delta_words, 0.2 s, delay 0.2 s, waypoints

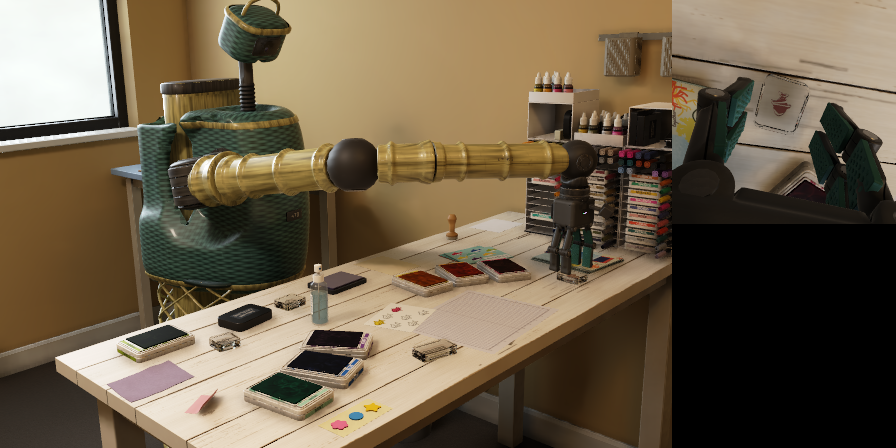R 509 496 1580, 0 100 0, -80 0 -60, 65. Base. Camera 542, -1 24 97, 100 3 0

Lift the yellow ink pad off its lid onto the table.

R left 87 up 12 near 2 tipaway 0 open 27 B500500500
